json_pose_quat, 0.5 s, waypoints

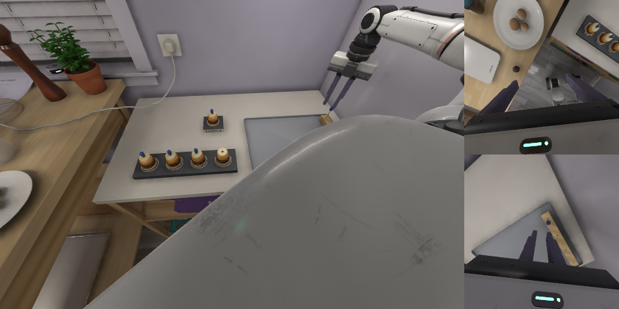R 273 -712 128, 0 1 -100, -98 -22 0, 25. L 427 241 317, 0 0 -100, 0 -100 0, 128. Base. Head -42 53. Camera 125 -50 517, 45 -40 -80, -67 -74 0
{"right": {"position": [0.273, -0.712, 0.128], "rotation": [0.005, -0.780, 0.626, 0.003], "gripper": 0.025}, "left": {"position": [0.427, 0.241, 0.317], "rotation": [0.001, 1.000, 0.001, 0.000], "gripper": 0.128}, "base": [0.000, 0.000, 0.000], "head": [-0.733, 0.925]}

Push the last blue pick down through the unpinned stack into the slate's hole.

{"right": {"position": [0.264, -0.745, 0.119], "rotation": [0.001, -0.781, 0.625, 0.001]}, "left": {"position": [0.428, 0.241, 0.317]}, "head": [-0.731, 0.925]}
